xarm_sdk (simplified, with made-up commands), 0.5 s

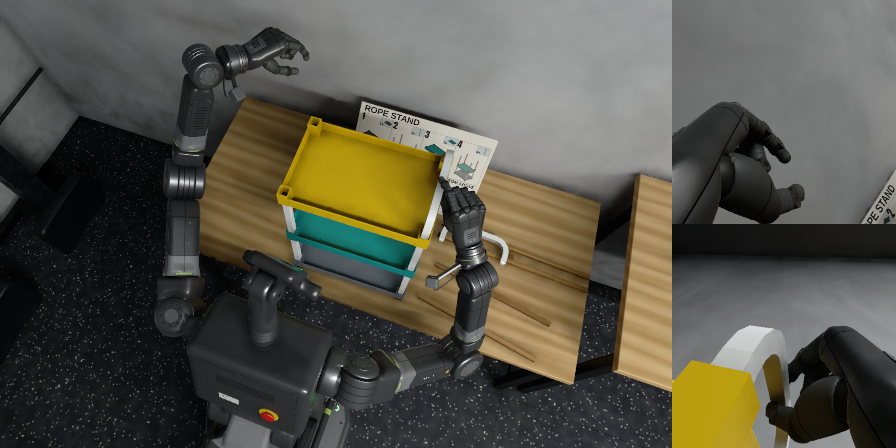R 526 -266 537, 75 66 5, -5 -2 100, 5, tips 15 34 124, 15 63 126, 7 44 66, -10 42 59, -21 41 53. L 691 123 595, 45 -47 -76, -61 46 -65, 12, tips 15 -27 125, 15 -66 125, 6 -43 74, -10 -41 66, -21 -39 60. Base. Camera -14 -225 1437, 38 14 -91, 34 -94 0
right.set_servo_cartesian([525.9, -266.3, 537.3, 87.0, 1.2, 131.4])
right.set_gripper_position(46)
right.move_thumb(15.4, 33.5, 124.0)
right.move_index(15.3, 63.3, 126.0)
right.move_middle(6.6, 44.2, 65.9)
right.move_ring(-10.2, 42.0, 59.2)
right.move_little(-21.3, 40.6, 53.3)
left.set_servo_cartesian([690.5, 122.9, 594.6, -139.5, -4.3, -131.0])
left.set_gripper_position(110)
left.move_thumb(14.6, -27.0, 124.7)
left.move_index(15.1, -65.8, 125.0)
left.move_middle(5.8, -43.0, 73.7)
left.move_ring(-9.8, -40.5, 66.0)
left.move_little(-21.5, -38.8, 59.6)
base.move(0.0, 0.0, 0.0)

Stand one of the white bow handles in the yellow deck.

right.set_servo_cartesian([527.0, -278.0, 536.3, 87.1, 1.1, 131.4])
right.set_gripper_position(155)
right.move_thumb(15.3, 24.4, 124.1)
right.move_index(15.3, 70.6, 124.6)
right.move_middle(6.6, 44.7, 68.9)
right.move_ring(-10.2, 41.0, 61.7)
right.move_little(-21.3, 39.6, 55.8)
left.set_servo_cartesian([690.9, 122.9, 594.4, -139.6, -4.3, -131.0])
left.set_gripper_position(112)
left.move_index(15.4, -65.1, 125.0)
left.move_middle(6.2, -43.2, 73.7)
left.move_little(-21.3, -38.7, 59.7)
base.move(0.0, 0.2, 0.0)
